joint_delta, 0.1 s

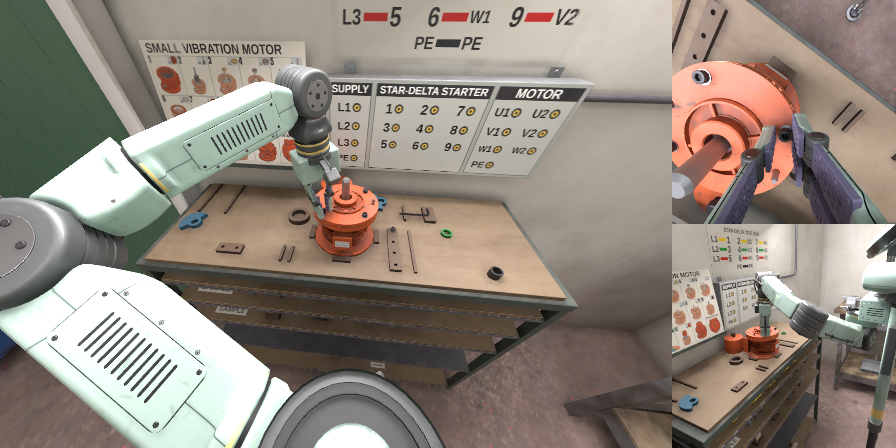R joints -77 111 69 109 62 95 105, 645 106 161, 8 -7 -99, -59 80 -11, 16. Torso joints 620. Base. Head 9 43. Camera 237 12 495, 72 11 -68, 15 -99 0

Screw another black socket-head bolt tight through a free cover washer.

R498500501499497496216500
